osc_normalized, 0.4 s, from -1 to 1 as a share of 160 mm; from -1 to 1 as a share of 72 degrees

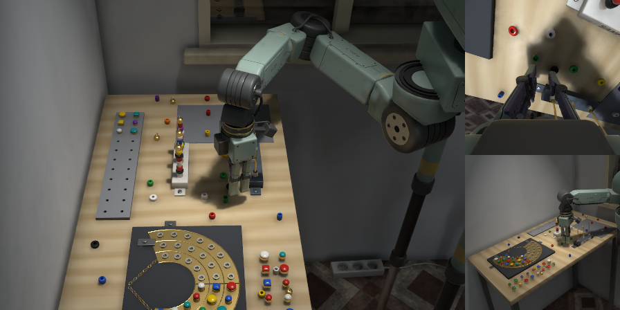R 596 4 841, 0 0 -100, 33 -94 0, 22. Camera 652 953 1731, -4 -76 -65, -100 3 2

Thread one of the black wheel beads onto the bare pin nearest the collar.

[0.037, -0.063, 0.032, 0.002, 0.001, -0.215, 0.54]
